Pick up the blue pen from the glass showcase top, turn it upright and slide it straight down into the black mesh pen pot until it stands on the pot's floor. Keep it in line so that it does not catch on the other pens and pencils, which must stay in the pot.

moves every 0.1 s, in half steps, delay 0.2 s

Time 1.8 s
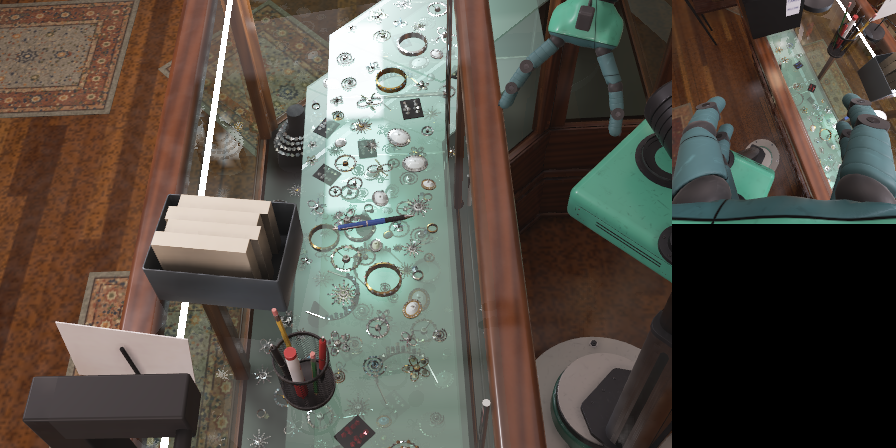C554 R554708440471574440407494537126t518426647i518574647m482574647r482426647e644679494

hold
R500504500
R500518500e500518500
R500534500e500536500
R500552500e500550500
R500560500e503550501
R500558500e503548501
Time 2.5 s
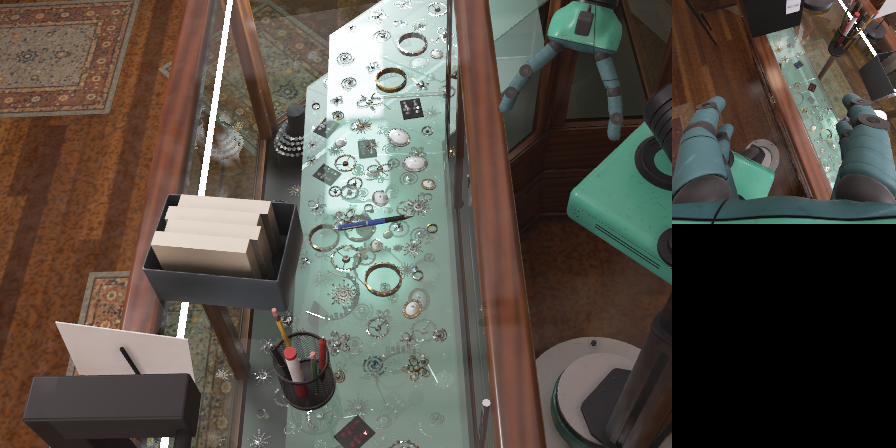C554 R554712440471574440407494537126t518426647i518574647m482574647r482426647e644682494

R500550500e500546500
R500544500e500546500
R500546500e500548500
R500544500e500548500
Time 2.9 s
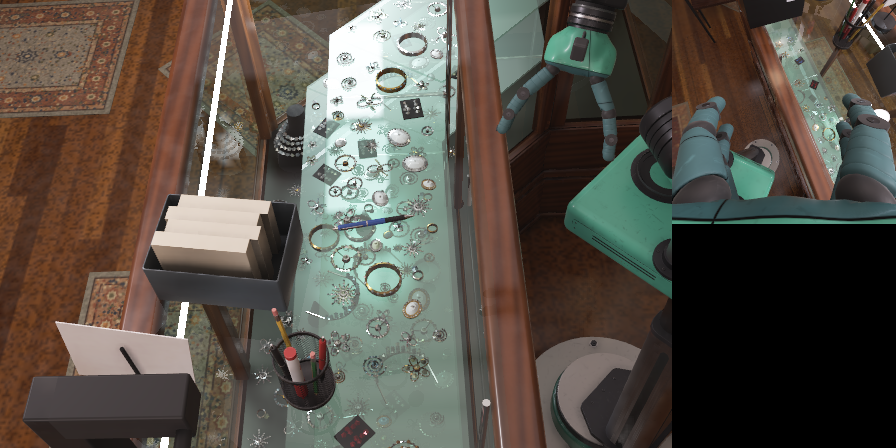C554 R554722440471574440407494537126t518426647i518574647m482574647r482426647e644691494

R500534500e497548499
R500518500
hold
hold
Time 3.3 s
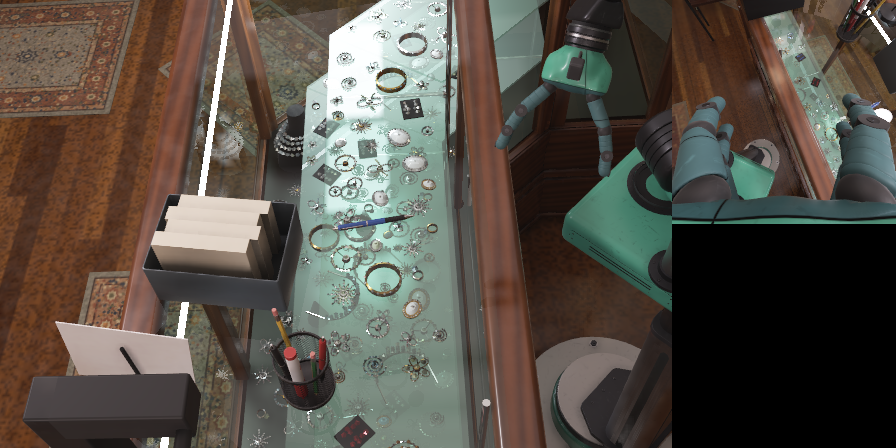C554 R554730440471574440407494537126t518426647i518574647m482574647r482426647e644700494

hold
hold
hold
hold
hold
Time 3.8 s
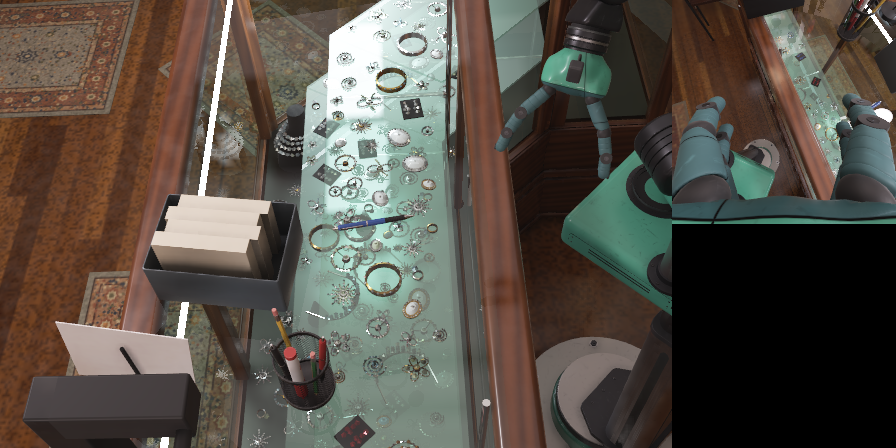C554 R554731440471574440407494537126t518426647i518574647m482574647r482426647e644702494

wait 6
R490506503501506497500t500505500i500494500m500494500r500506500
R481514508503510496500t500512500i500488500m500488500r500512500
R470522511503518494500t500511500i500489500m500489500r500511500
R463528515505524493500t500509499i500490499m500490499r500510499
R456532519507530492500t500506500i500489500m500489500r500511500
R450534522508532494500t500505500i500489500m500489500r500511500
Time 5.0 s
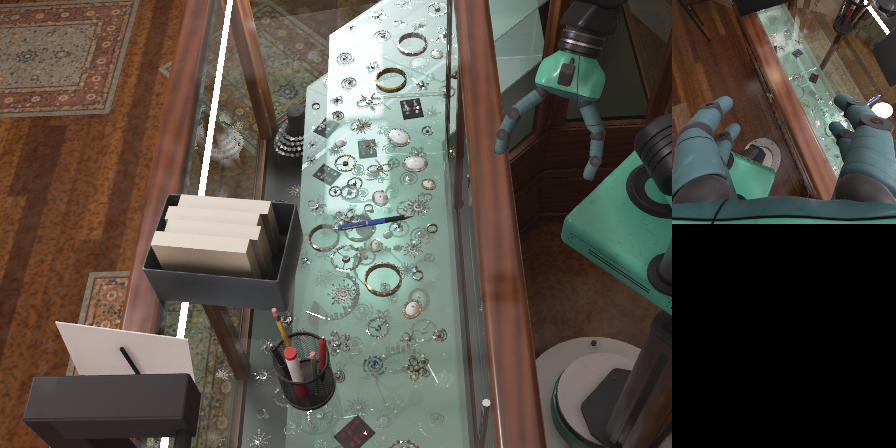C554 R551733441469576442409496542110t518437647i518563647m482563647r482437647e643701494

R450534524506532494500t500506500i500488500m500488500r500512500
R450532524504532495500t500507500i500489497m500489497r500511497
R450530524505534497500t500508500i500489492m500489492r500511492
R447528524506534499500t500508500i500487485m500487485r500513485
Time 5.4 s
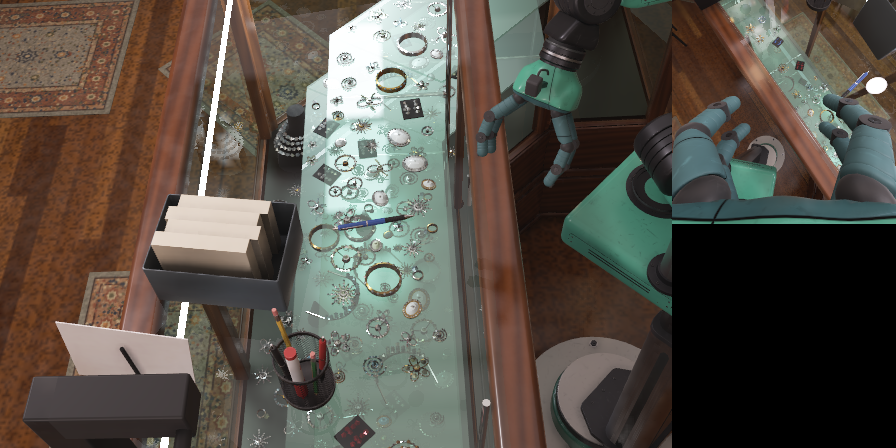C554 R542739445462580452419497559089t518445647i518550647m482550647r482450647e638701493

R447528524504534500500t500509497i500488487m500488487r500512487
R445528524503534501500t500509493i500489492m500489492r500511492
R444526523502534504500t500509489i500497497m500497497r500503497
R445526520503534505500t500512487i500495499m500495499r500505499
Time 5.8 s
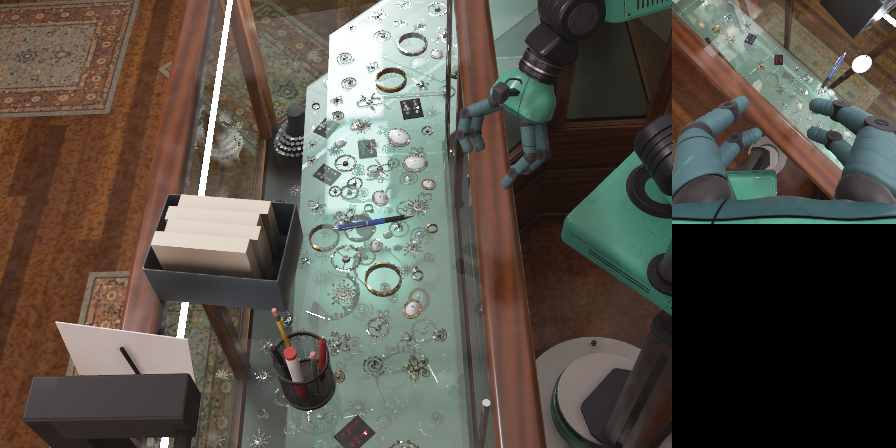C554 R532745450455582464434497575061t518455646i518533633m482533633r482467633e633700492

R444528518501534506500t500511491i500497500m500497500r500503500
R441530517499534507500t500508495
R438534515497534508500t500500502i500497499m500497499r500503499
R436538511497532511500t500502501i500487495m500487495r500513495
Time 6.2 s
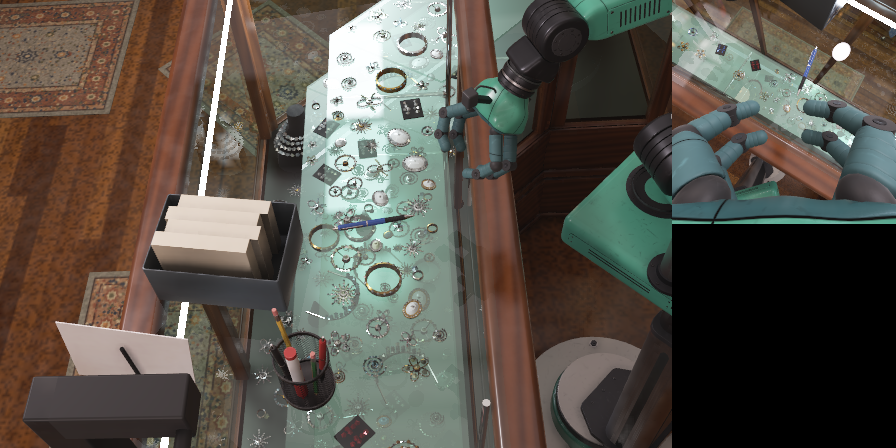C554 R521750454446581476452494588041t518470632i518526631m482526631r482474631e628700491

R435548505495532512500t500503499i500500501m500500501r500500501
R434556499492530511500i500503502m500503502r500497502
R442560492493524508500i500506502m500506502r500494502
R451558489492518506500
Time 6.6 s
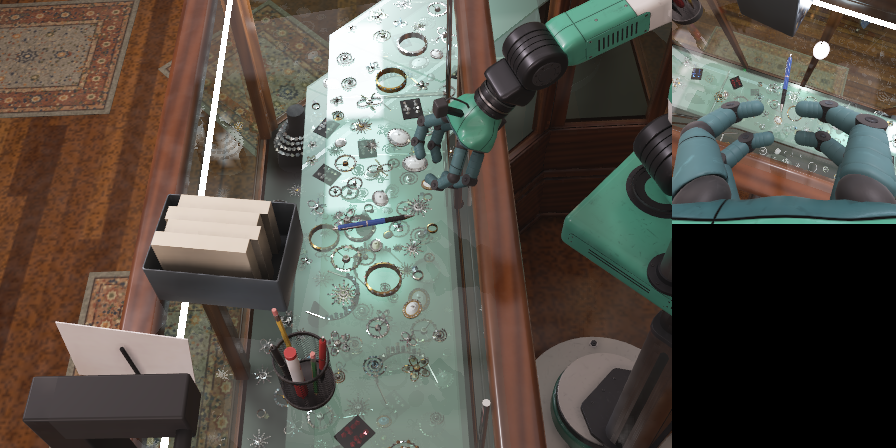C554 R509757456437577486472494596029t518473632i518519628m482519628r482481628e620700488

R467548488493512504500
R477538490495508503500i500501500m500501500r500499500
R487524493
R493514495498504501500
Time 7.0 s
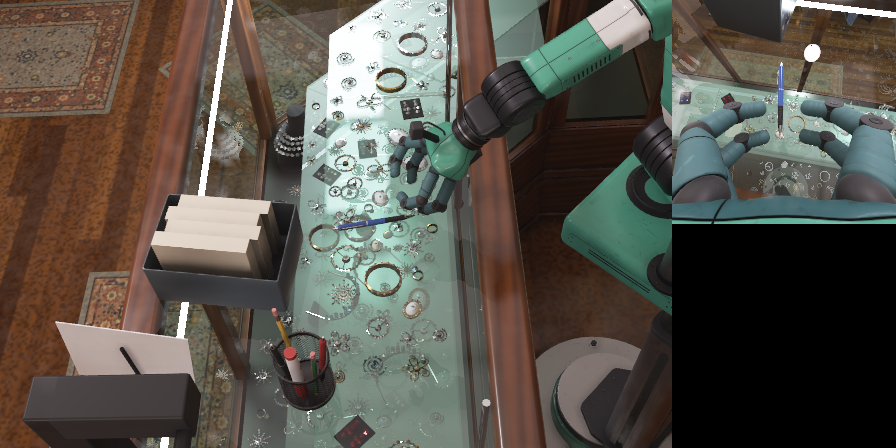C554 R499768455433574491485499599033t518475630i518525631m482525631r482475631e610701484

hold
R499502498
hold
hold
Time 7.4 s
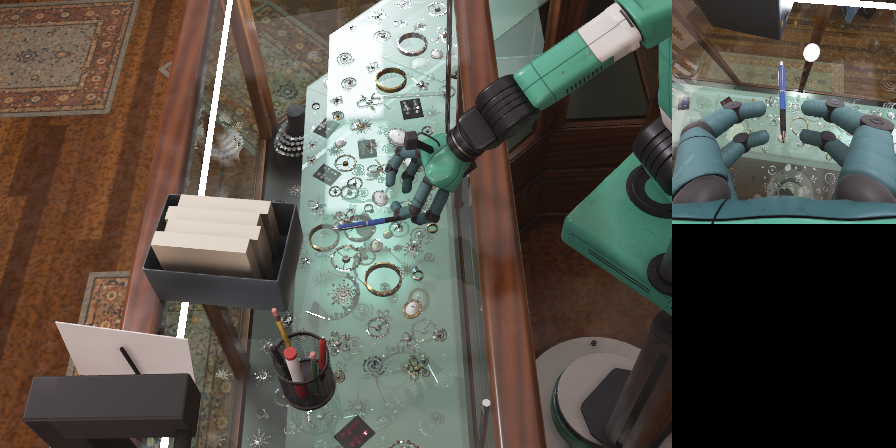C554 R497771453432573492488500599034t518475630i518525631m482525631r482475631e607702483

R493508499t500505500i500495500m500495500r500505500
R485518497
R479532495t500504500i500495500m500495500r500505500
R482540496t500502500i500497500m500497500r500503500
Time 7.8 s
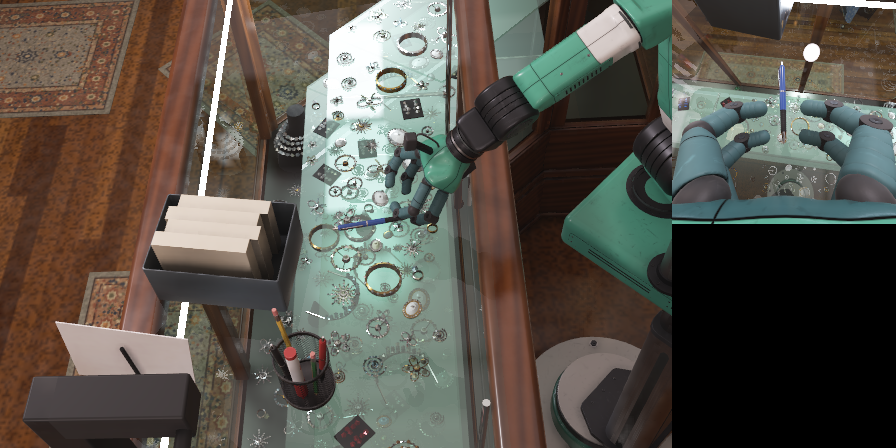C554 R497772453432573492488500599029t518478630i518523631m482523631r482477631e607702483

R489538497t500498499i500498499m500498499r500502499
R496530497t500501499i500495498m500495498r500505498
R499520498t500499500i500498500m500498500r500501500
R500514500t500502500i500496499m500496499r500504499
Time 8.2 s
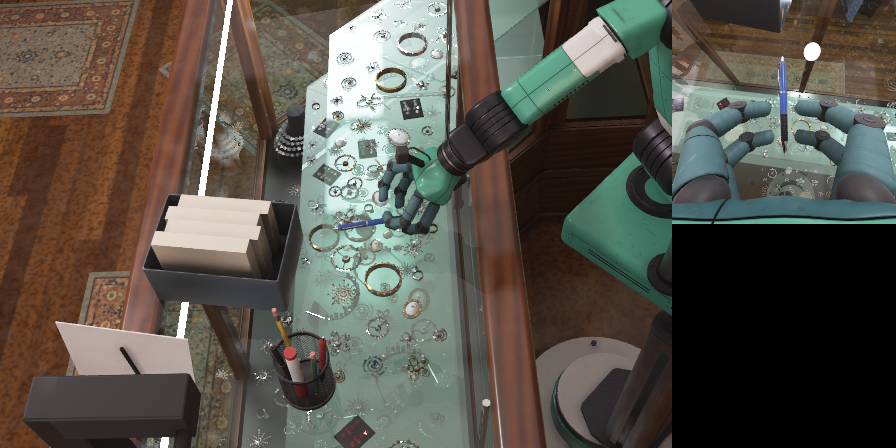C554 R494779453432573492488500599024t518479630i518519630m482519630r482481630e602703481

Rt500501500i500500501m500500501r500500501
Rt500502501i500502501m500502501r500498501
Rt500501501
Rm500503501
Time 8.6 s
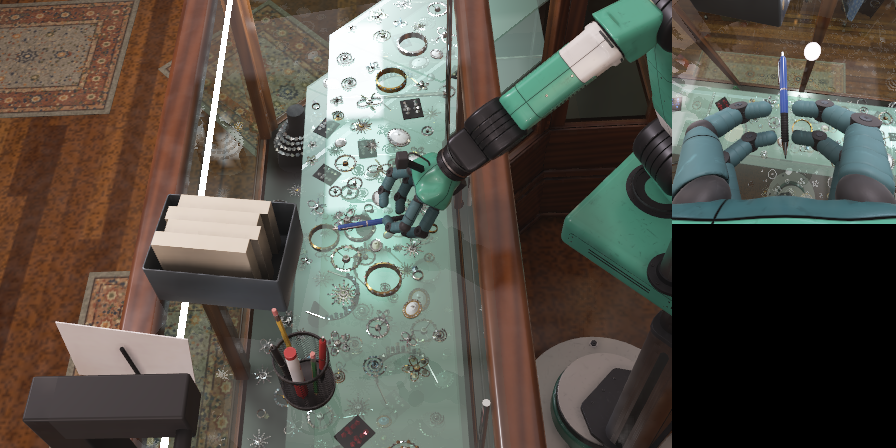C554 R494781452432573492488500599019t518481630i518516630m482516630r482484630e601703481

R500502500r500498501
Rm500502501
Rm500502501
Rt500506500i500495500m500496501r500504501
hold
Ri500495500m500495500r500505500
Rt500503500i500495500m500495500r500505500
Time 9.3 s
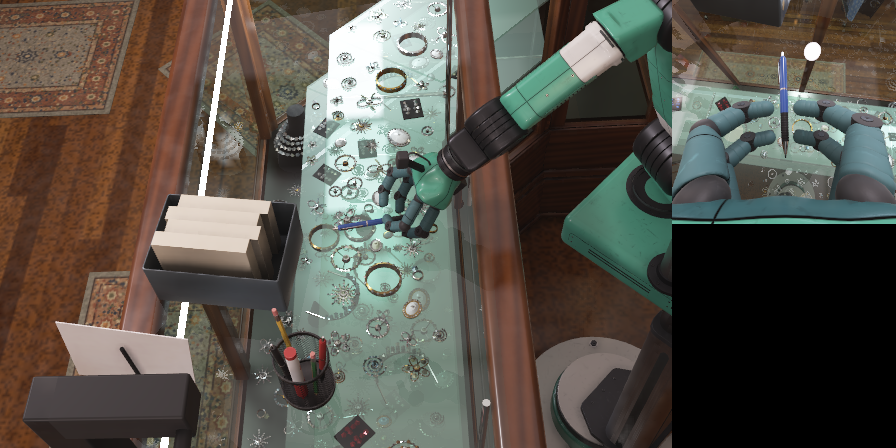C554 R494781452432573492488500599015t518485631i518516631m482517631r482483631e601703481

Rt500503500i500495500m500495500r500505500
Rt500503500i500495500m500495500r500505500
Rt500504500i500495500m500495500r500505500
Rt500504500i500495500m500501500r500499500
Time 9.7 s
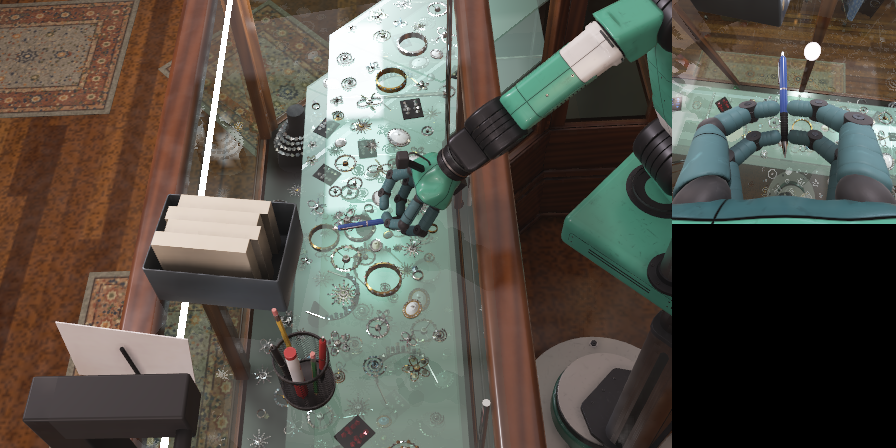C554 R494781452432573492488500599005t518489631i518510631m482511630r482489630e601703481

Rt500504500i500496500m500501500r500499500
Rt500500499i500499499m500498499r500502499
Rt500500498i500497497m500495498r500505498
hold
Rt500502499i500496498m500494498r500506498
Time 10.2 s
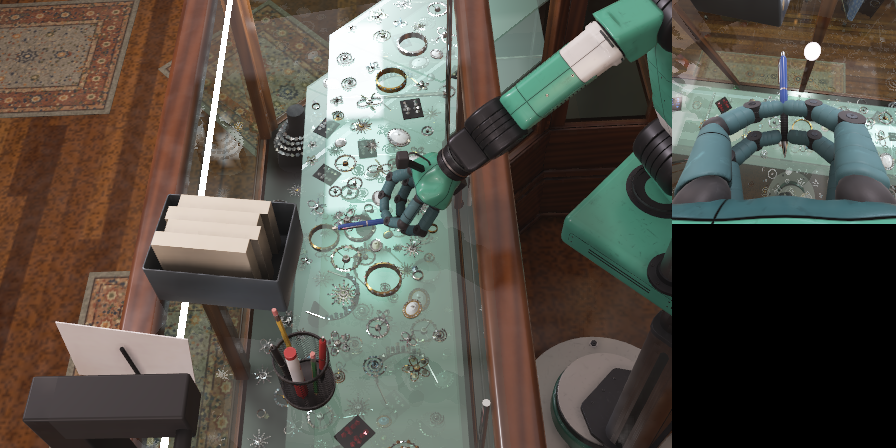C554 R494781452432573492488500599000t518492631i518506630m482510630r482490630e601703481

R500496500i500498499m500495498r500505498
R500490500
R498480501i500498499
R499470498
R497466495
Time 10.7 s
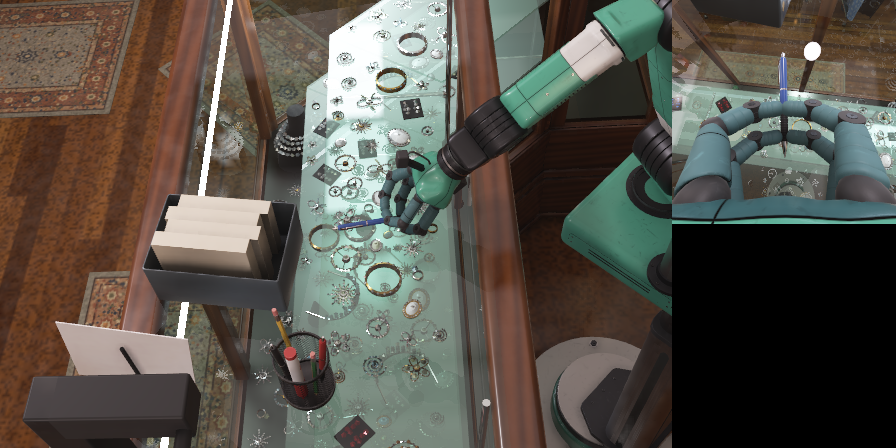C554 R494780452432573492488500599000t518493630i518505630m482510631r482490631e601703481

R495468491
R495480491
hold
hold
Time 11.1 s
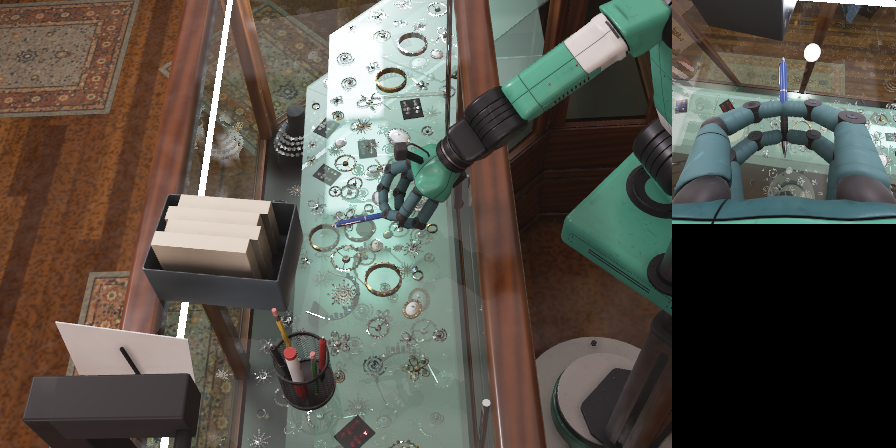C554 R493774451432573492488500599000t518493630i518506630m482510631r482490631e602703481

hold
R500498500
R501492502e500494500
R500478500e500480500
R500462500e500464500
R500448500e501454502
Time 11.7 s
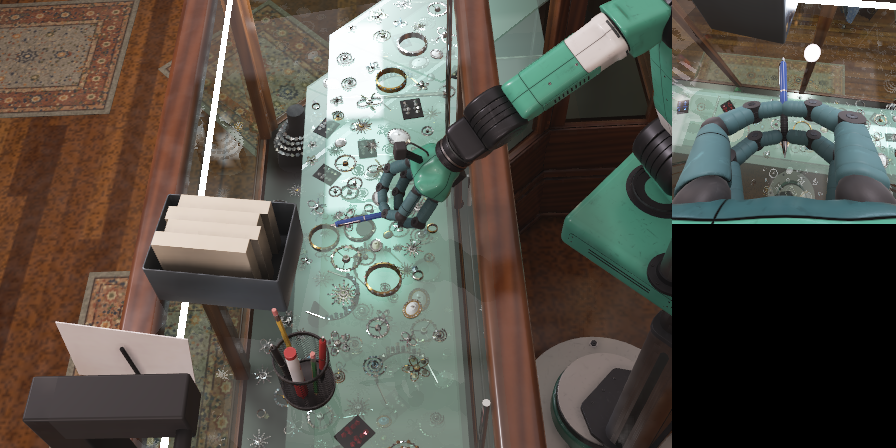C554 R493773451432573492488500599000t518493630i518506630m482510631r482490631e602703481

R500442500e503450501
R500442500e503450501
R500448500e500450500
R500454500e500452500
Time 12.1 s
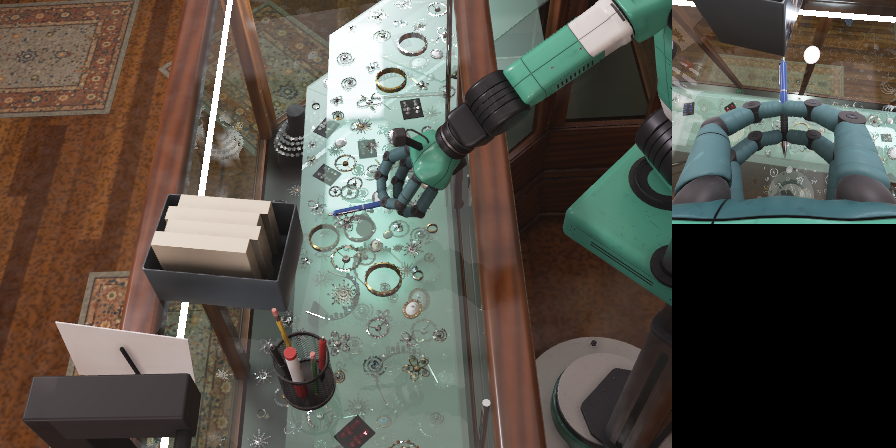C554 R493764451432573492488500599000t518493630i518506630m482510631r482490631e603695481

R500456500e498452501
R500454500e500452500
R500452500e500452500
R500452500e500452500
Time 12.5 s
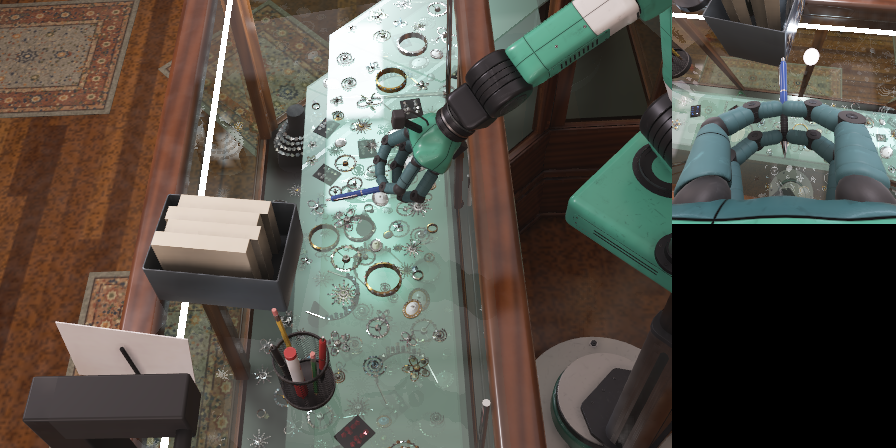C554 R493755451432573492488500599000t518493630i518506630m482510631r482490631e603686481

R500454500e500452500
R500460500e497452499
R500472500e496460500
hold
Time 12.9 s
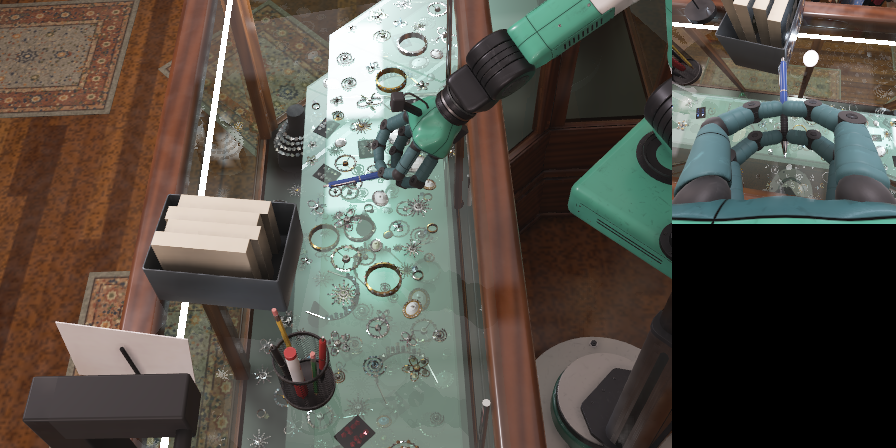C554 R493746451432573492488500599000t518493630i518506630m482510631r482490631e603677481

hold
hold
hold
hold
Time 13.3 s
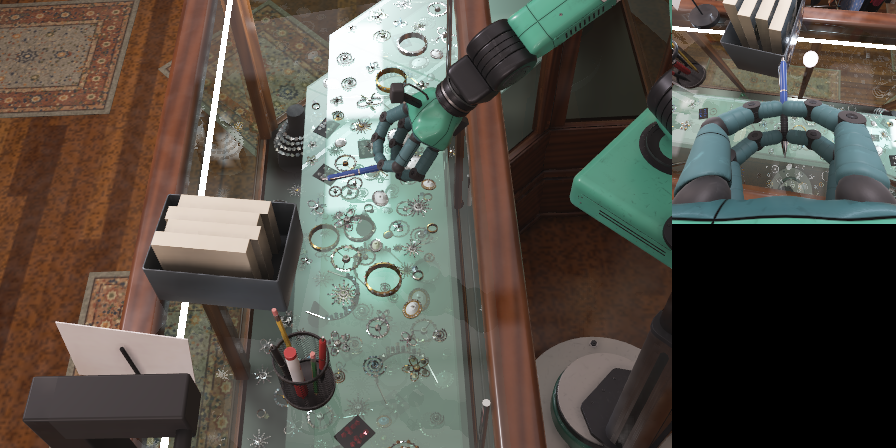C554 R493742451432573492488500599000t518493630i518506630m482510631r482490631e602672481

hold
R500498500502498499500
R494490494508490503500t500501499i500498499
R491480487516480505500
R484470474527468508500
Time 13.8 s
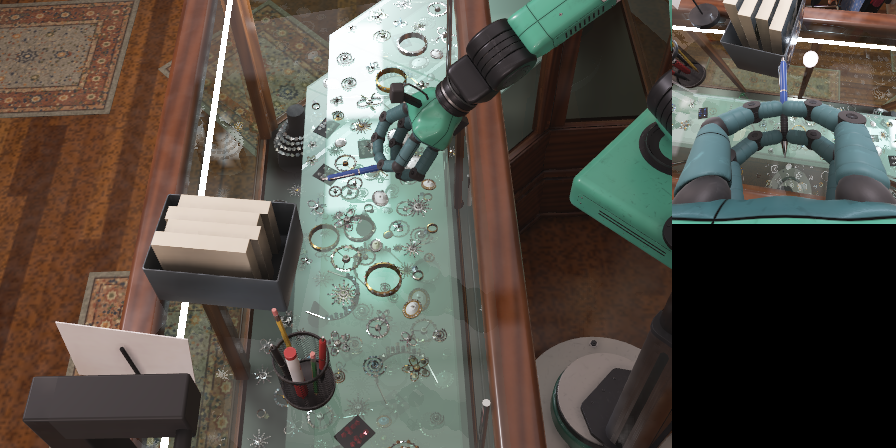C554 R493742451433573492487499599000t518493630i518506630m482510631r482490631e602672481

R480464466538458512500
R474458455550446514500
R470458448559438514500
R470462443566434513500
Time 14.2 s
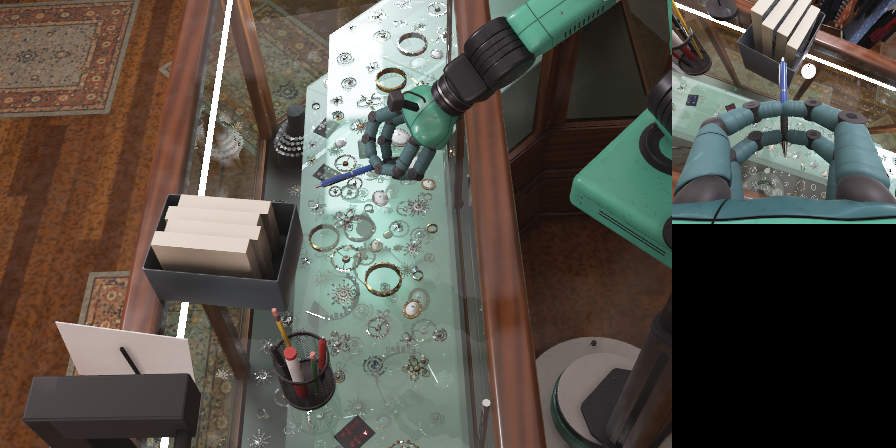C554 R490736446430571491467479592000t518492630i518506630m482510631r482490631e601672480

R472468442567432512500
R475474443567432512500
R476478442567432512500
R478484441567434512500
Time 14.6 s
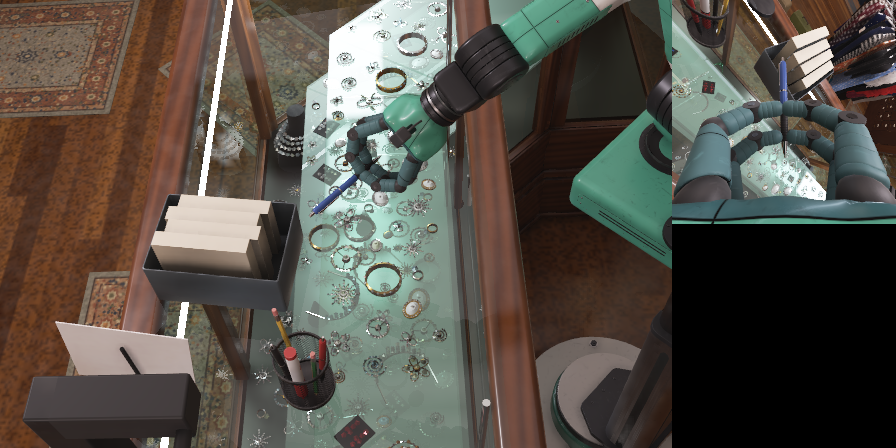C554 R485729435428569490438443554000t518492630i518506630m482510631r482490631e597674476

R479490439569434511500
R483494439569434511500
R483498439569434511500
R488498439569434511500
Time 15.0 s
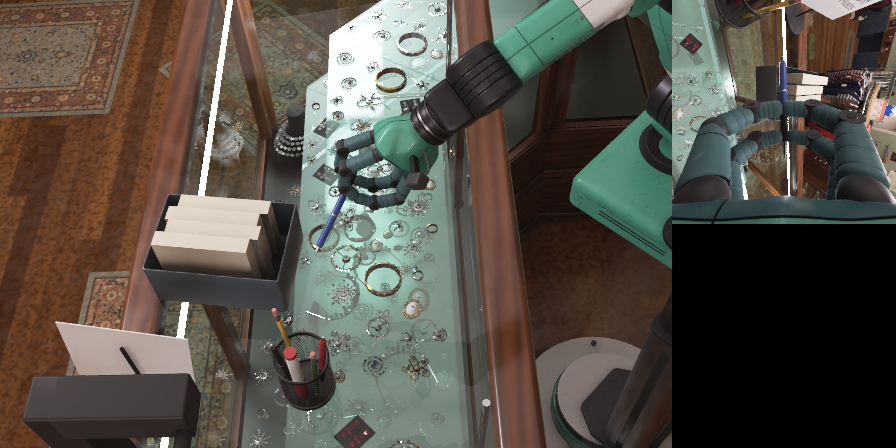C554 R481727424428568489432427496000t518492630i518506630m482510631r482490631e592677470

R488500439571436510500
R491500437570436508500
R492502438570434508500
R495500439568434509500
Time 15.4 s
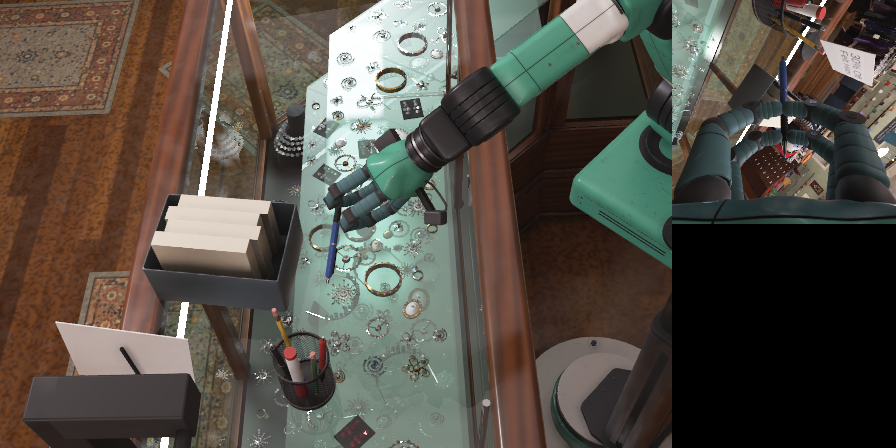C554 R478726413428568489451438439000t518492630i518506630m482510631r482490631e587680464

R498500440567436512500
R500498444562442510500
R501498450555450510500
R501496463540462508500
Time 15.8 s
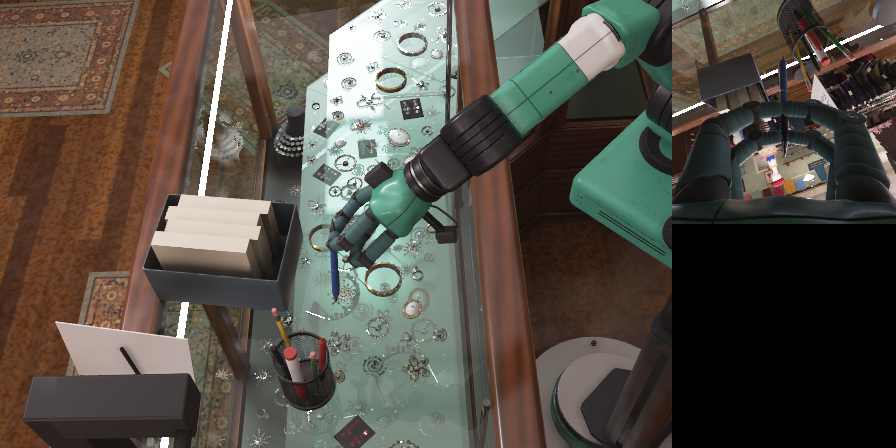C554 R478726401427568489488472405000t518492630i518506630m482510631r482490631e582685456

R502498474530470505500
R501498486520482503500
R500498491512490501500
R500500496505496502500
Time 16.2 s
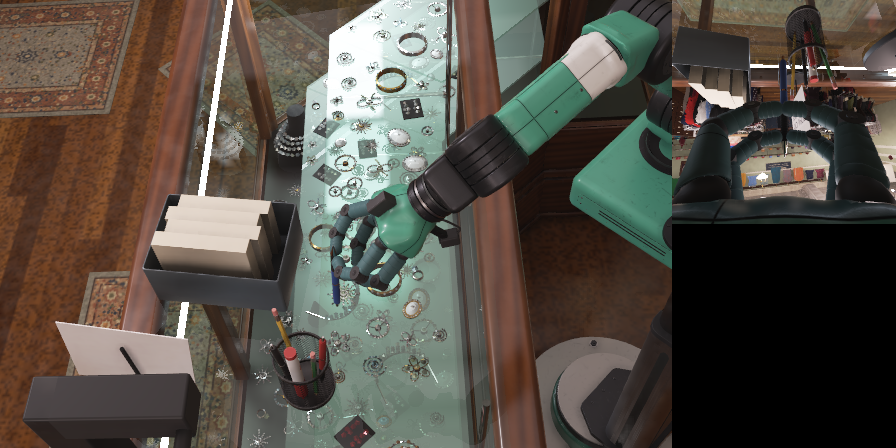C554 R478726394427568489513497401000t518492630i518506630m482510631r482490631e581688451

hold
hold
R500498500
hold
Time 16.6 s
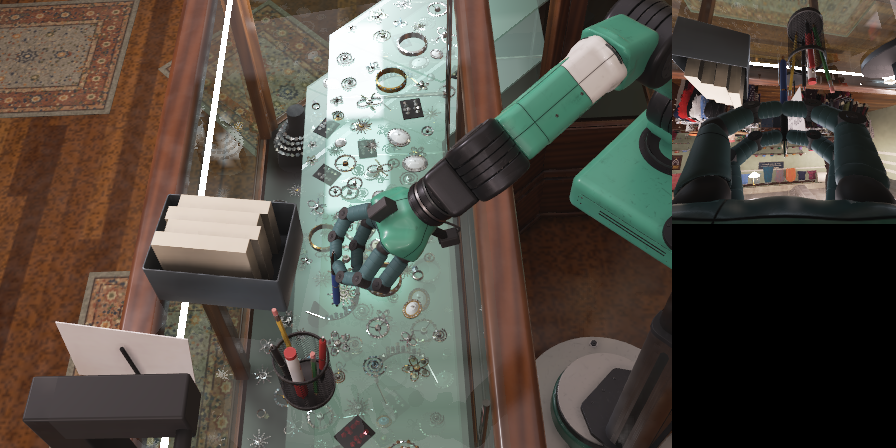C554 R478726394427567489516501401000t518492630i518506630m482510631r482490631e580689450

R493504495498500501500
R484514486497500504500
R472522472496500505500
R465528455495500507500
R470526448495500507500
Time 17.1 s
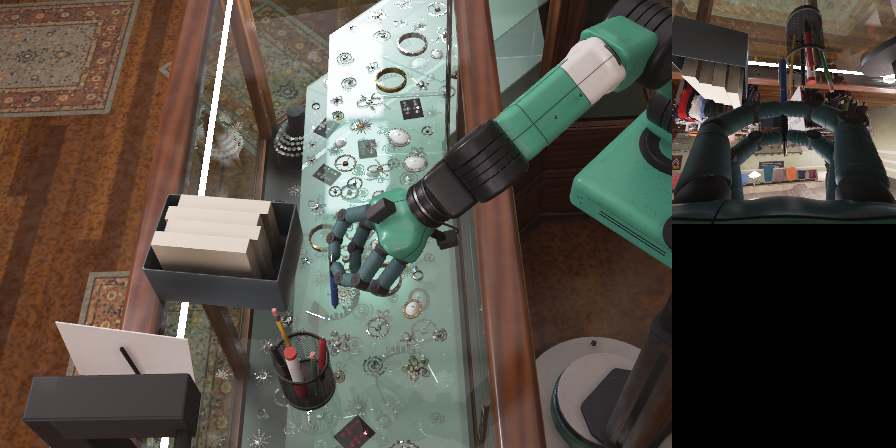C554 R477727393426567489516500401000t518492630i518506630m482510631r482490631e580690450

R483518450495500507500
R494508463
R500502478
R501502488
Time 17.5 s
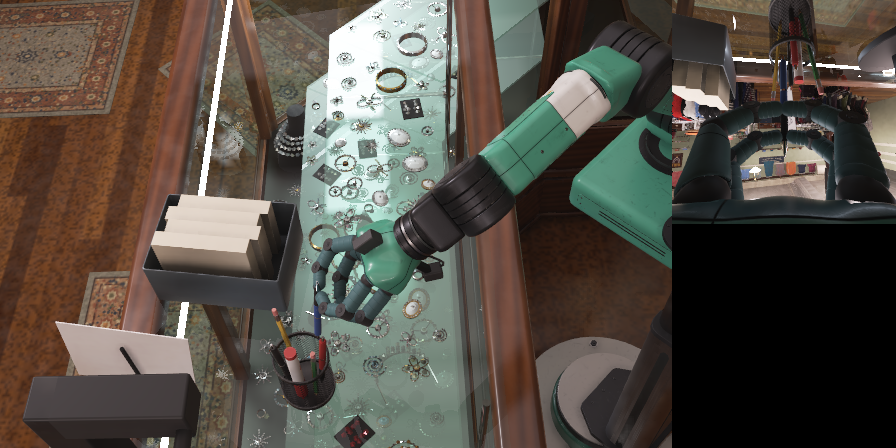C554 R472731384424563487516498401000t518492630i518506630m482510631r482490631e575696444

hold
hold
hold
hold
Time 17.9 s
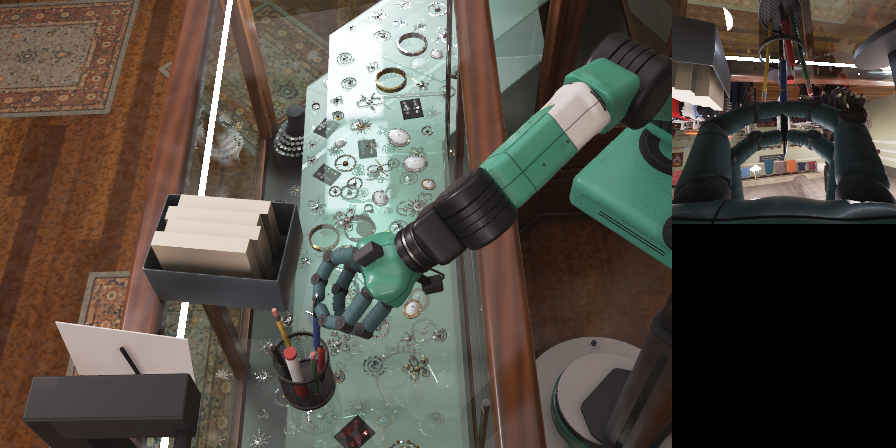C554 R472732381423562486516497401000t518492630i518506630m482510631r482490631e574698441

hold
hold
hold
hold
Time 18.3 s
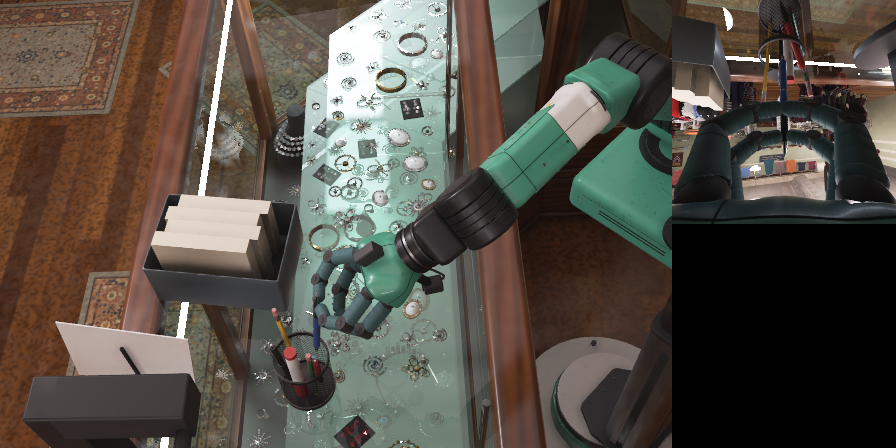C554 R472732381423562486516497401000t518492630i518506630m482510631r482490631e574698441

hold
hold
hold
hold
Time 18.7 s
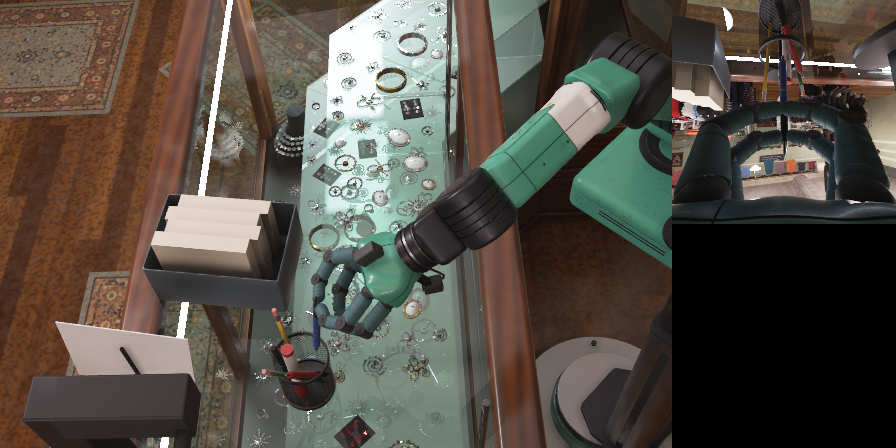C554 R472731381423562486516497401000t518492630i518506630m482510631r482490631e574698441

R497502506500490500500
R493504513500482500500
R491506521500472500500
R492506523503466501500
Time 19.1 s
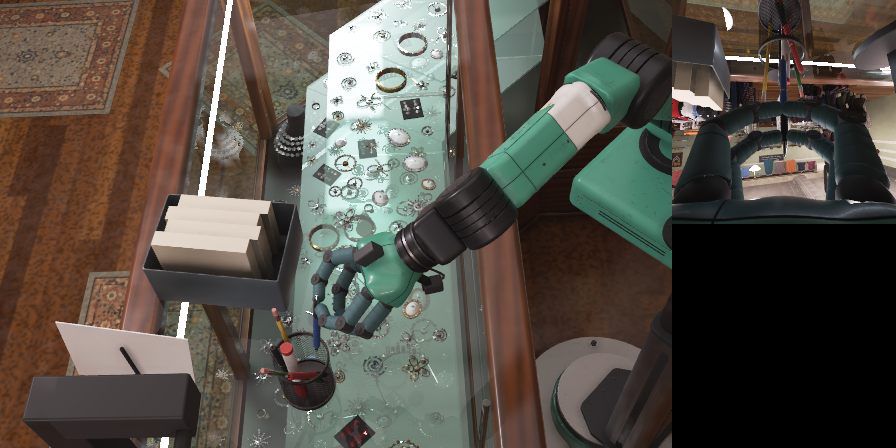C554 R471732381423562485517497402000t518492630i518506630m482510631r482490631e574698442

R491504518503460501500
R492500515503460501500
R493498513502462499500
R494498510503462501500
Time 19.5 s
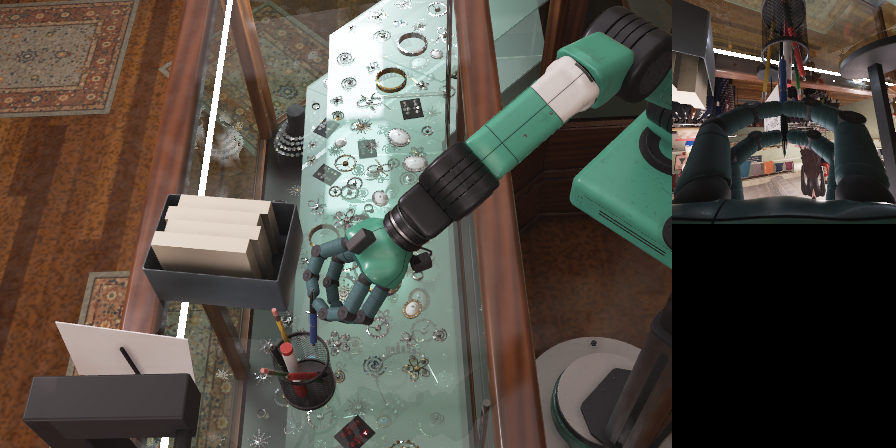C554 R470733384428563470537499407000t518492630i518506630m482510631r482490631e574693450

R493498508503460501500
R493496508503460501500
R491496509502460499500
R491498509500460500500
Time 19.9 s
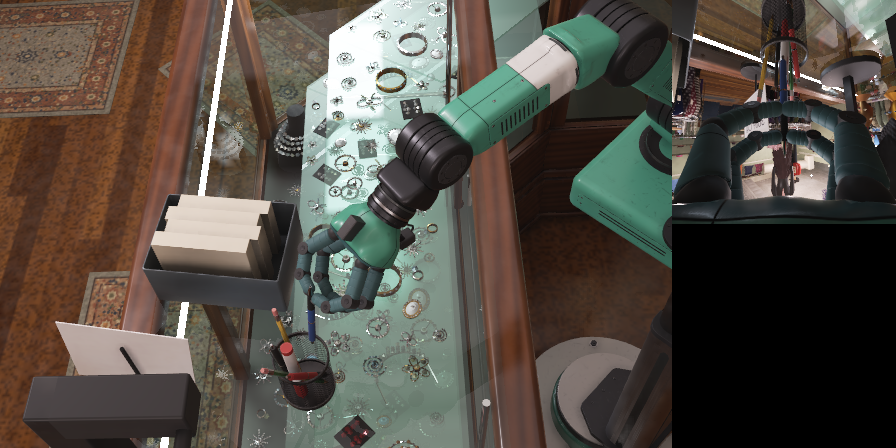C554 R469732386437563454559500419000t518492630i518506630m482510631r482490631e572692455

R494500510501466502500
R494500510501474502500
R497498506500484500500
R499498503500490500500
